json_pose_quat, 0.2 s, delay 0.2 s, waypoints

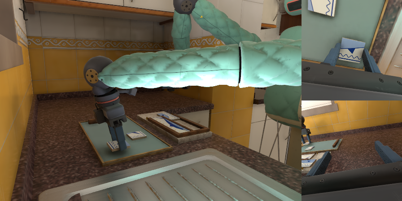R 587 -507 1040, 99 12 -1, 12 -99 7, 110. L 968 -5 948, -21 -1 -98, -5 100 0, 54. Camera 1121 553 1189, -41 -89 -20, -91 42 0
{"right": {"position": [0.587, -0.507, 1.040], "rotation": [0.016, -0.708, -0.068, -0.703], "gripper": 0.110}, "left": {"position": [0.968, -0.005, 0.948], "rotation": [0.105, 0.025, -0.994, 0.002], "gripper": 0.054}}

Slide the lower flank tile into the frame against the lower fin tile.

{"right": {"position": [0.586, -0.507, 1.040], "rotation": [0.016, -0.708, -0.069, -0.703]}, "left": {"position": [0.903, -0.074, 0.978], "rotation": [0.098, 0.341, -0.934, 0.037], "gripper": 0.044}}
